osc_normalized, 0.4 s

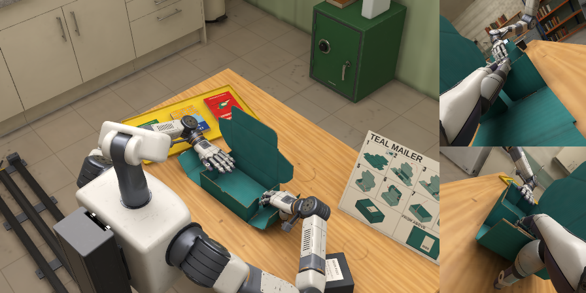R 512 -65 38, 2 34 -94, 6 94 34, 96, tips 15 -12 123, 21 106 124, 4 106 125, -13 107 122, -28 101 104. L 531 241 9, -14 -53 -84, 6 84 -54, 29, tips 50 -105 74, 27 -145 95, 4 -154 102, -17 -145 97, -40 -123 85. Base. Camera -428 -854 1500, 49 54 -68, 70 -71 -6

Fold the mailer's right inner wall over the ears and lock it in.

[0.002, 0.074, 0.175, 0.000, 0.000, 0.000, -1.00, 0.000, 0.000, 0.000, 0.000, 0.000, 0.000, 0.000, 0.000, 0.000, 0.000, 0.000, 0.000, 0.000, 0.000, 0.000, 0.000, 0.000, 0.000, 0.000, 0.000, 0.000, 0.36, -0.012, -0.007, 0.005, 0.000, 0.000, 0.000, 0.000, 0.000, 0.000, 0.000, 0.000, 0.000, -0.001, 0.006, -0.007, 0.000, 0.000, 0.000]
